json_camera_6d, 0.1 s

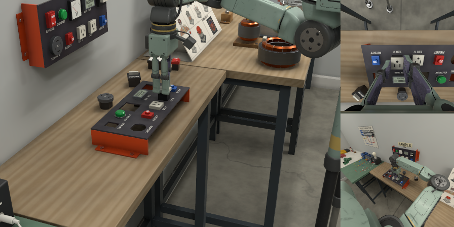R -17 -79 1254, 0 90 45, -35 42 -84, 30. Camera 578, 0 -89 -45
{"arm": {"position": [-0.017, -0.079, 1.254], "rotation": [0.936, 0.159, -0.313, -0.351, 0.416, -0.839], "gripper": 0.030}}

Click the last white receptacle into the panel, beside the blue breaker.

{"arm": {"position": [-0.017, -0.074, 1.256], "rotation": [0.936, 0.159, -0.314, -0.352, 0.415, -0.839], "gripper": 0.018}}
